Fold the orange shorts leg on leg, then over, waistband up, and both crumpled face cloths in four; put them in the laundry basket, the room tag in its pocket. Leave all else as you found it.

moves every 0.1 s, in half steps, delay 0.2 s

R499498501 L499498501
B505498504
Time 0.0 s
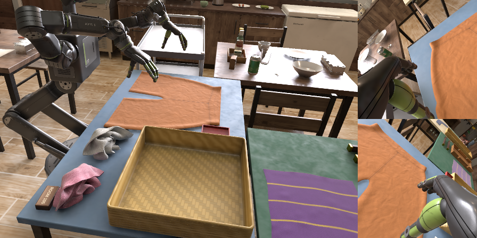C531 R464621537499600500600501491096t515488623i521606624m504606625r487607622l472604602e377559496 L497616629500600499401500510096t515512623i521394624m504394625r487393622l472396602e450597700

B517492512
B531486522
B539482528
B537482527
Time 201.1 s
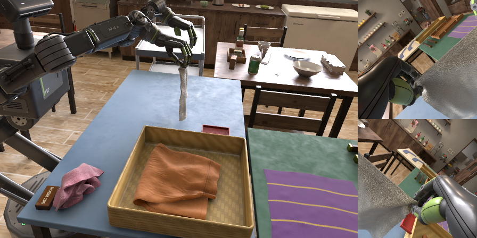C531 R509594502537593502593463504000t517543622i521557625m504558625r488553622l472555609e416569444 L515593557534593485415537537000t515456622i521442625m504443624r488446622l472443609e434602617

R516522496500500494500e508508503 L516518499497500494500
R507506499 L506506497
R500504497
hold
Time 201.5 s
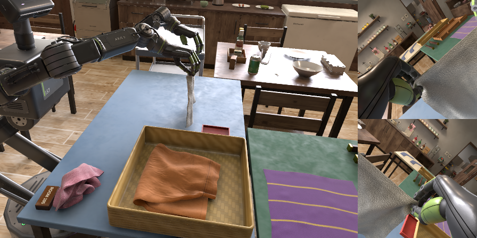C531 R515600502542591502591458504000t517543622i521557625m504558625r488553622l472555609e418572445 L521599557538591483417542536000t515456622i521442625m504443624r488446622l472443609e434605617

hold
L499498499
hold
hold
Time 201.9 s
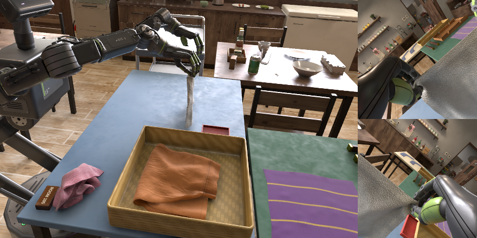C531 R515600502542591502591458504000t517543622i521557625m504558625r488553622l472555609e418572445 L521599557538591483417542536000t515456622i521442625m504443624r488446622l472443609e434605617

R496500499 L494498497
R490504499 L490502499
R483510500 L483508500
R476516501 L475516500
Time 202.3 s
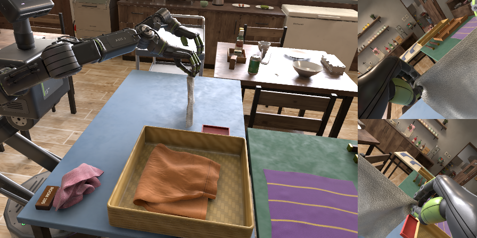C531 R514601502542591502591458504000t517543622i521557625m504558625r488553622l472555609e418572444 L521600557538591483417542536000t515456622i521442625m504443624r488446622l472443609e433606618

R467522501 L469522503
R463526500 L463526503
R462528501 L460526503501500501500
R462528501500500503500 L460526503
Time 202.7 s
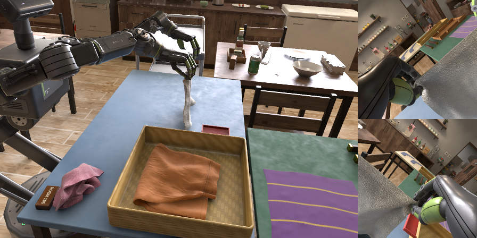C531 R509605502542591502591458504000t517543622i521557625m504558625r488553622l472555609e416572441 L516604557539591483417542536000t515456622i521442625m504443624r488446622l472443609e430609623

R463528503501500504500 L462528501501500504500
R463528503500500506500e493498490 L463528503501500504500
R463528503 L462526501501500504500
R460526503499500504500 L460526503501500504500
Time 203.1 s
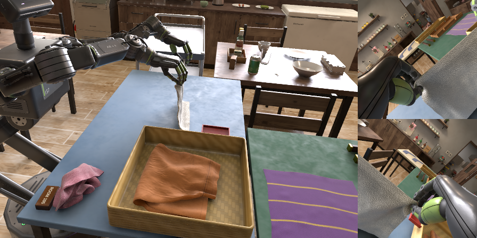C531 R501612503540591502591460504000t517543622i521557625m504558625r488553622l472555609e415573437 L508611558537592484416540537000t515456622i521442625m504443624r488446622l472443609e426612628

R460528503500500506500 L460526503503500506500
R462528501501500507500 L462526501503500506500
R463528503500500506500 L463528503503500506500
R463528503500500506500 L463526503503500506500
